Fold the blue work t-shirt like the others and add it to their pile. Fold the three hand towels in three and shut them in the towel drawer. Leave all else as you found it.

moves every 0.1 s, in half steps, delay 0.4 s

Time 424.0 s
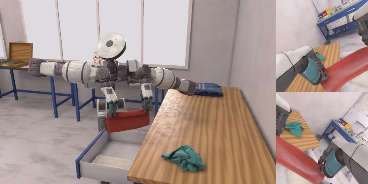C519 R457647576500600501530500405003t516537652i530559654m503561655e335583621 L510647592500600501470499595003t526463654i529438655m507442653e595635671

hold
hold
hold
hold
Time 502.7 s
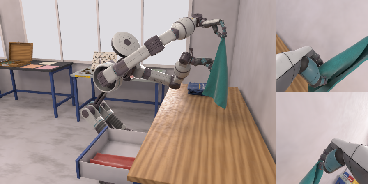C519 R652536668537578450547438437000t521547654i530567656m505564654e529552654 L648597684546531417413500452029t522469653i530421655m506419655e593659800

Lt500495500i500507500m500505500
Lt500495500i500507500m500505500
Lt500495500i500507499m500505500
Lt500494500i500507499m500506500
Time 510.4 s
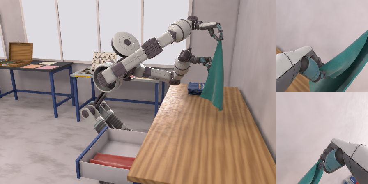C519 R645542668543579456556439444000t522547654i530567656m505564654e523556637 L646599692542550424410517461000t522457654i531437655m507438655e593651812

R470520497501486503500 L483496527524508496500
R467518500501488503500 L482496529526506497500
R464520501501488503500 L480494528526506497500
R465520499503486504500 L477492529526508497500
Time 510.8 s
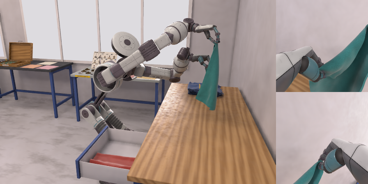C519 R639547667546580461561440449000t522547654i530567656m505563654e518558627 L642599698540562432408526470000t523457654i531437655m507438654e593645818

R463520498504486502500e470512460 L476494528526508497500
R461518499502488501500 L477494527524508496500
R460518501501488503500 L475494526524508496500
R459520503501486503500 L471490524526508497500e498464519
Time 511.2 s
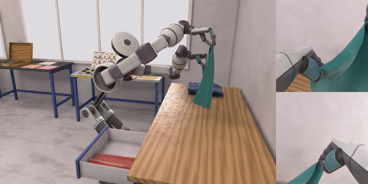C519 R632551668549580466567441456000t522547654i530567656m505563654e513562618 L638599705539572443408534480000t523457654i531437655m507438654e593639824

R459520503503486504500 L469492523526508497500e498466514
R456520499503488504500 L469492523524506496500e497468516
R455520501501488503500 L467492522526506497500
R454520503501486503500 L465490523526508497500
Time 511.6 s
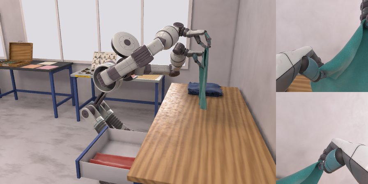C519 R623555668552581472571441462000t522547654i530567656m505563654e506565609 L632598712539581455409540493000t523457654i531437655m507439654e592633828

R452518504501486503500e464518463 L463490522526508497500
R451520501501488503500e462514467 L461492522525508498500
R454518503504488502500e465514470 L463490518521506497500
R461514504504490502500 L467492513520506496500
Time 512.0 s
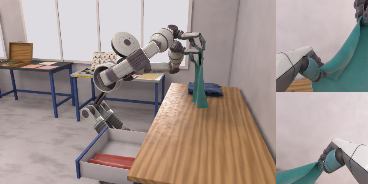C519 R613560669553582477576442469000t522547654i530567656m505563654e500569602 L625596717540586469410544506000t523457654i531437655m507439654e591626831

R466512502501492503500 L473492511516504499500e498470504
R473512501501492503500 L478494510513504500500e496466509
R479508501501494503500 L482496509512504499500e494470513
R486506502 L486496507509502500500e497478507
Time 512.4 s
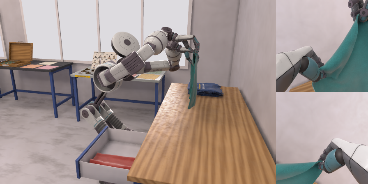C519 R604563670554582482578443474000t522547654i530567656m505563654e494572596 L618595722542589480412545516000t523457654i531437655m507439654e591622832

R492500503500498500500 Le497484505
R497500501
hold
hold
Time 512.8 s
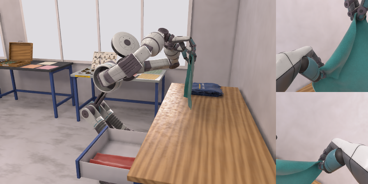C519 R599566671554583485580444478000t522547654i530567656m505563654e489574593 L613594724543590488413544523000t523457654i531437655m507439654e590615834

hold
hold
hold
hold
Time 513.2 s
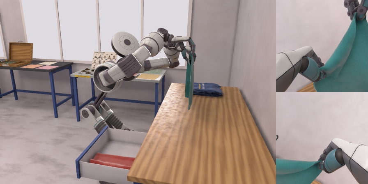C519 R598566671554583486580444478000t522547654i530567656m505563654e489574592 L613593724542590489413544523000t523457654i531437655m507439654e590613835

hold
hold
hold
R500500500
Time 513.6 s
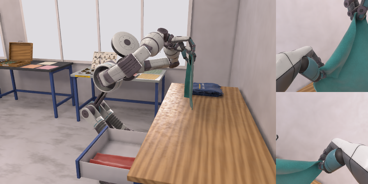C519 R598566671554583486580444478000t522547654i530567656m505563654e489574592 L613593724542590489413544523000t523457654i531437655m507439654e590613835

hold
hold
hold
hold
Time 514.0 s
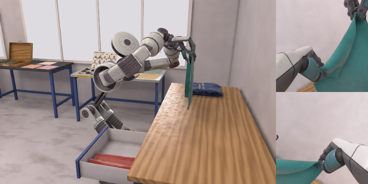C519 R598566671554583486580444478000t522547654i530567656m505563654e489574592 L613593724542590489413544523000t523457654i531437655m507439654e590613835

hold
hold
hold
hold
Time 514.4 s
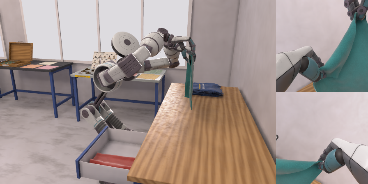C519 R598566671554583486580444478000t522547654i530567656m505563654e489574592 L613593724542590489413544523000t523457654i531437655m507439654e590613835

hold
hold
hold
hold
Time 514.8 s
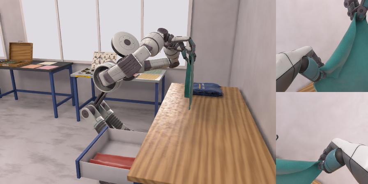C519 R598566671554583486580444478000t522547654i530567656m505563654e489574592 L613593724542590489413544523000t523457654i531437655m507439654e590613835

hold
hold
hold
hold
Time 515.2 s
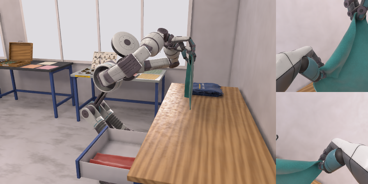C519 R598566671554583486580444478000t522547654i530567656m505563654e489574592 L613593724542590489413544523000t523457654i531437655m507439654e590613835

hold
hold
hold
hold
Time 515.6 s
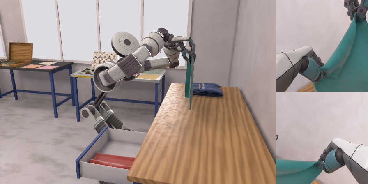C519 R598566671554583486580444478000t522547654i530567656m505563654e489574592 L613593724542590489413544523000t523457654i531437655m507439654e590613835

hold
hold
hold
hold
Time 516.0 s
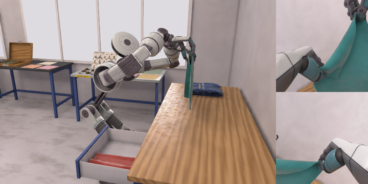C519 R598566671554583486580444478000t522547654i530567656m505563654e489574592 L613593724542590489413544523000t523457654i531437655m507439654e590613835

hold
hold
hold
hold
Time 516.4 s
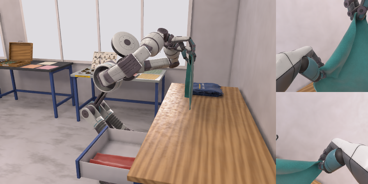C519 R598566671554583486580444478000t522547654i530567656m505563654e489574592 L613593724542590489413544523000t523457654i531437655m507439654e590613835

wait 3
R497506501499500502500 L496508500
R492512503 L491518500501500503500
R487522505501500503500 L487530500502500505500
R484530506502500505500 L485538499502500505500e493498519
R486540507502500505500 L484550501502500505500e486490529
R486548507501500507500 L483556503501500507500e489504524
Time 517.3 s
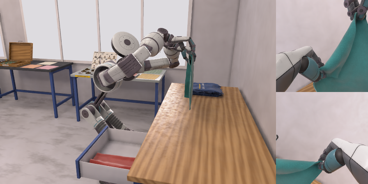C519 R598566671554583486580444478000t522547654i530567656m505563654e489574592 L613594724542590489413544523000t523457654i531437655m507439654e590614835

R492554503501500507500 L488562501502500510500e495522515
R500562500501500507500 L496566500504500511500e498530510
R505564498502500510500 L500566500504500511500e496526509
R508566497502500510500 L503562499504502511500
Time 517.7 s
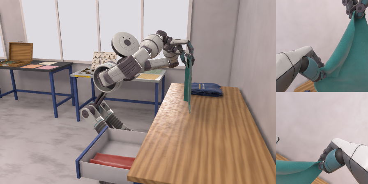C519 R595574672551585486582447478000t522547654i530567656m505563654e488577590 L609604724539592490411540524000t523457654i531437655m507439654e588614839

R515554496501500507500 L508552497502502510500
R525546494502500505500e508518497 L517546497501500507500
R540542490 L529540494502500505500
R555540486501500503500 L538538489502500505500
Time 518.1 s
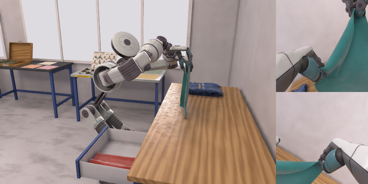C519 R594588672546588487585452477000t522547654i530567656m505563654e489583589 L607619725532595492409533525000t523457654i531437655m507439654e587620841

R563540483500500504500 L545536488502500505500
R563538483502500505500e523520507 L547536489500500504500e499514497
R558536485e521518508 L544534490500500504500e499514502
R551536486501498503500e521520508 L540536490500500504500e500516500
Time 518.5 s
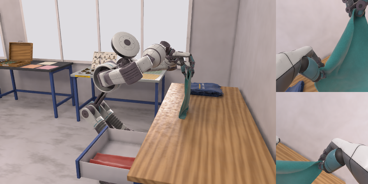C519 R601598671543590488586455477000t522547654i530567656m505563654e493588589 L612628723527596493407527525000t523457654i531437655m507439654e587625841

R550538488500498504500e521522508 L538536489500500504500e501516494
R552536487501500503500e524520509 L543534489500500504500e502514496
R552538487503500504500e524518511 L544536490500500504500
R551540484502500505500 L544538490502500505500
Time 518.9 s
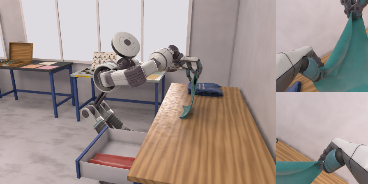C519 R614607667539591489588459476000t522547654i530567656m505563654e498592591 L622636721522597494406523525000t523457654i531437655m507439654e587629840

R552536487501500503500 L543534489e504530486
R552538487501500503500 L543534489501500503500
R551536486501500503500 L543536489500500504500
R551536486501500503500e524512515 L543534489500500504500
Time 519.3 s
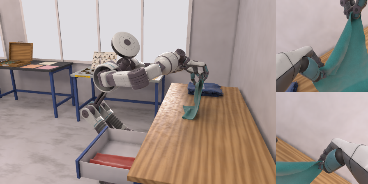C519 R626615664536593490590463476000t522547654i530567656m505563654e504596594 L631644718518598495405519525000t523457654i531437655m507439654e588632838

R551538486500500504500 L543534489501500503500
R550538488500500504500 L542534491501500503500
R550540488503500504500 L540534490500500504500
R551540486503500504500 L538536489502500505500
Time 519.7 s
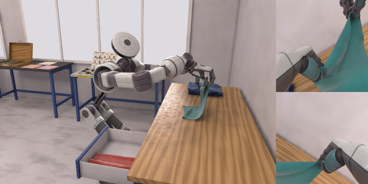C519 R636622661533594491591466476000t522547654i530567656m505563654e509600596 L639651716515599496405516525000t523457654i531437655m507439654e589636835

R548540487501500503500e526514521 L536536490502500505500
R546542486501500503500 L535536492502500505500
R547542489500500504500 L535534492500500504500
R547548489500500504500 L536540490501500507500
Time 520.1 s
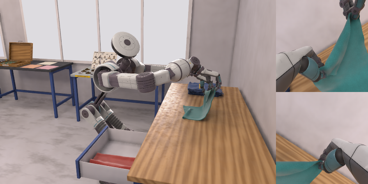C519 R647631659529595492592470476000t522547654i530567656m505563654e515604600 L648659714511599497404512526000t523457654i531437655m507440654e590639831

R549546490503500504500 L537538491501500507500
R546546486502500505500 L535540492501500507500
R544546487500500504500e528514529 L532538493502500505500
R545544488501500503500 L530536492502500505500e509506480
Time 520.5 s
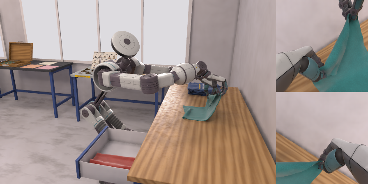C519 R658642655525597493593474475000t522546654i530567656m505563654e522609607 L657668711506600498404506526000t523457654i531437655m507440654e591642825

R543544489501500503500 L528534491503500508500e508504477
R543548489500500504500 L528528493503500508500
R540548490500500504500 L525528494501500507500
R537552491502500505500 L522528495501500507500
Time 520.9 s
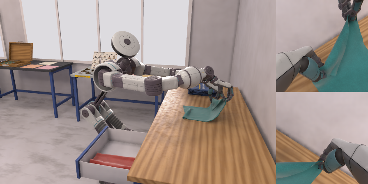C519 R667651653521598494594478475000t522546654i530567656m505563654e527612612 L663675710501600500403501526000t523457654i531437655m507440654e592644822

R535552492502500505500 L520526496503500508500
R533554491502500505500e526520539 L517522497503500508500
R533556491500500504500 L515520496503500508500
R531554490500502504500 L515520496502500510500
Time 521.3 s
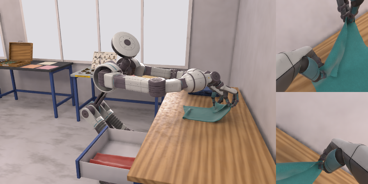C519 R677663650516599496595483475000t522546654i530567656m505563654e536619621 L670683708494600502404493526000t523457655i531437655m507440654e594646815

R527550495502500505500 L512516497500500509500
R522546495500500504500 L510512498501500507500
R517538497500500504500 L507510499502500505500
R512532497 L505506498503500504500
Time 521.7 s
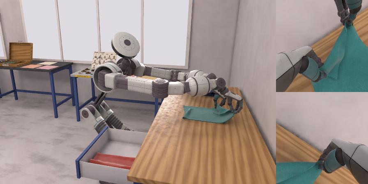C519 R684674648512599497596488475000t522546654i530567656m505563654e540623628 L673688707488599504404487526000t523457655i531437655m507440654e595647811

R510524498 L503504499501500503500
R508516497500502500500 L503502499
hold
R500502500 L500500500
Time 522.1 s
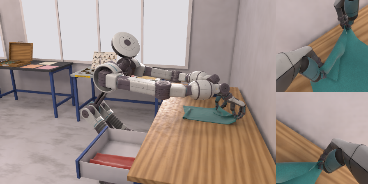C519 R689684647507600498596493475000t522546654i530567656m505563654e545628638 L675691707482598505405481525000t523457655i531438655m507440654e595647806

hold
hold
hold
Rt504538483m501491495 Lt503461483m500508495
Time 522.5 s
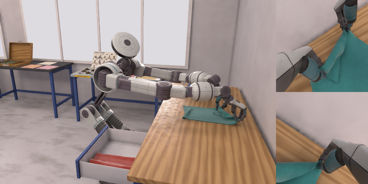C519 R690688647507600498596493474000t522546654i530567656m505563654e547630642 L675691706480598505405480525000t523457655i531438655m507440654e596647805

Rt502524490i499486494m501500498 Lt501474489i498512494m499498498
Rt500497498i500510500m501518501 Lt499501497i499487500m499486500
Rt499477499i500524499m501525501 Lt498520500i499474501m499472502
Rt499472500i500523499m500521500 Lt499525500i499471499m499476501
Ri500519499m500516500 Lt499519500i499479499m500482500
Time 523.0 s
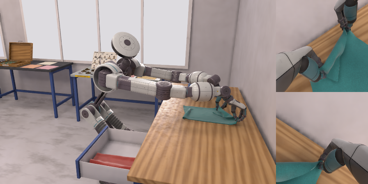C519 R690688647507600498596493474000t522546654i530567656m505563654e547630642 L675691706480598505405480525000t523457655i531438655m507440653e596647805

Rt500492500i500507499 Lt500506499i500491499m500491500
Rt500499500 L500500500i500498500
hold
hold
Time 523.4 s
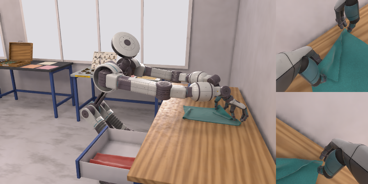C519 R690688647507600498596493474037t521529653i530587655m506586654e547630642 L675691706480598505405480525038t521472654i530414655m506415655e596647805

Li500501500
R502498501 L500498500
R502496501 L502496501
R502494501 L503494499
R501494498 L503494499
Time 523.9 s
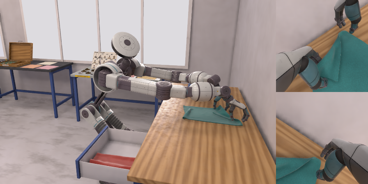C519 R690688647507600498596493474053t521521653i530594654m506594654e547630642 L675691706480598505405480525052t521478653i530405654m506406654e596647805

R501494498 L501494498
R503496499 L500494500
R502494501 L502494501
R502494501 L502494501
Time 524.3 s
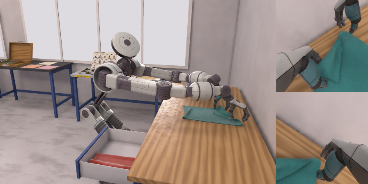C519 R690687647507600498596493474053t521521653i530594654m506594654e547630643 L676690706480598505405480525052t521478653i530406654m506406654e596647805

R502494501 L501494498
R502494501 L501496498e504488497
L503496499e504486497
R500494500 L502494501e502496496
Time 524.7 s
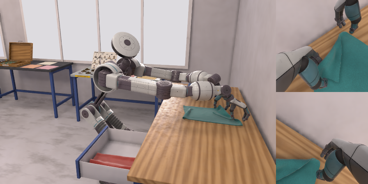C519 R691686647507600498596493474053t521521653i530594654m506594654e547629643 L676689706480598505405480525052t521478653i530406654m506406654e596646805

R500498500
hold
hold
hold
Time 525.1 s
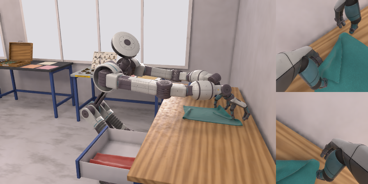C519 R691684647507600498596493474053t521521653i530594654m506594654e548628644 L676688706480598505405480525052t521478653i530406654m506406654e596644804

R500488500 L500490500
R497476501 L499476502499500497500
R493462501 L496462503499500493500
R488460503500498500500e491474476 L493460506499500493500
R480470504 L490470507499500493500
